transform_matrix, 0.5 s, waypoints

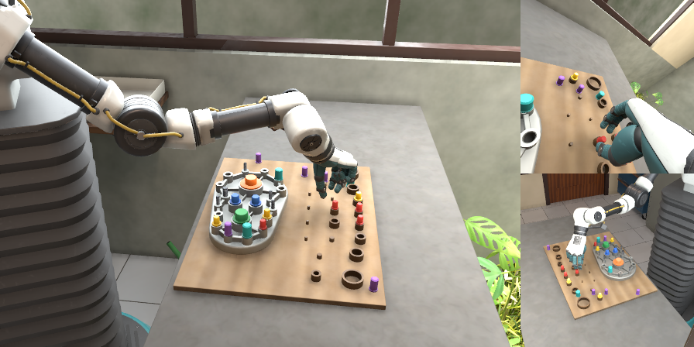R 654 -224 76, 4 3 -100, 90 43 5, 22, tips 16 28 125, 24 65 126, 7 65 125, -10 40 66, -22 40 59. Base. Camera 205 -1111 687, 26 82 -50, 95 -30 0
matrix: -0.432 0.901 0.037 0.654 0.902 0.432 0.030 -0.224 0.011 0.047 -0.999 0.076; gripper: 0.022; thumb: 0.016 0.028 0.125; index: 0.024 0.065 0.126; middle: 0.007 0.065 0.125; ring: -0.010 0.040 0.066; little: -0.022 0.040 0.059
base: 0.000 0.000 0.000

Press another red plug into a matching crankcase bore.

matrix: -0.384 0.922 0.046 0.666 0.923 0.384 0.026 -0.232 0.006 0.052 -0.999 0.066; thumb: 0.015 0.028 0.125; index: 0.024 0.066 0.126; middle: 0.007 0.066 0.126
